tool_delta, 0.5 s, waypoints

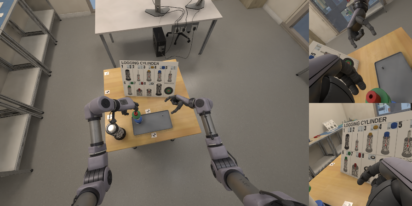R 102 740 309, -71 64 -30, -36 4 93, 52, tips 15 1 125, 25 92 126, 5 44 74, -11 40 66, -27 37 59. L -143 696 253, 0 100 0, -87 0 -49, 35, tips 16 -23 124, 23 -73 125, 5 -73 124, -11 -40 65, -27 -38 59. Base. Head -11 66. Camera 1802, 0 91 41, 100 0 0

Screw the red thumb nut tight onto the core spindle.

R566531622499565510499t500500500i500500500m500500501r500500500l500500500 L500500500500500500501t499502500i500501499m500502501r500499501l500500502 B500500500
